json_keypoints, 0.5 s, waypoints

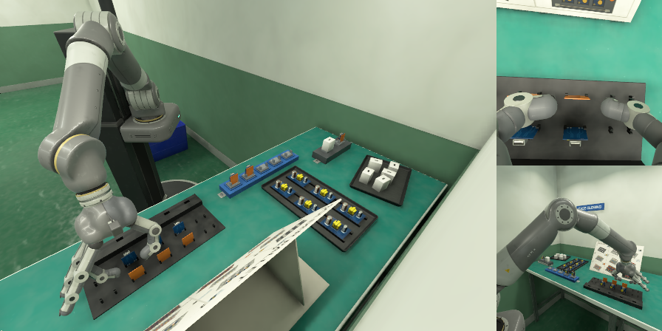R 256 -710 59, 23 -30 -92, -74 -67 3, 46, tips 0 -36 158, 30 125 157, 0 34 160, -30 125 157. Base. Camera 530 -987 564, 0 80 -61, 100 0 0
{"arm": {"points": [228.4, -674.2, 169.9, 281.0, -687.8, 57.9, 231.9, -732.5, 60.0], "thumb": [0.0, -36.0, 157.8], "index": [30.3, 124.7, 156.9], "middle": [0.0, 33.8, 160.3], "ring": [-30.3, 124.5, 156.8]}, "base": [0.0, 0.0, 0.000]}

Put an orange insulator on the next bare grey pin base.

{"arm": {"points": [229.5, -675.5, 153.6, 276.0, -694.6, 41.9, 239.1, -728.1, 43.4], "thumb": [0.0, -27.8, 157.8], "index": [30.3, 125.1, 157.2], "middle": [0.0, 24.5, 160.2], "ring": [-30.3, 124.6, 156.8]}}
